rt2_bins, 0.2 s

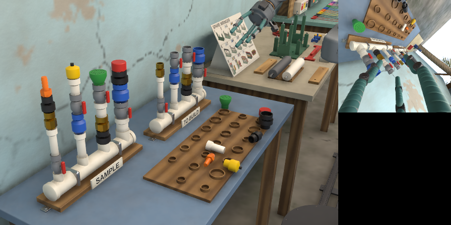R 514 -11 1084, 23 84 -50, -96 28 4, 74. Base. Camera -55 1526 1504, 46 -78 -43, -86 -51 0

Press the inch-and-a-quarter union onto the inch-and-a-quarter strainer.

0 115 138 115 124 148 108 107 128 128 128
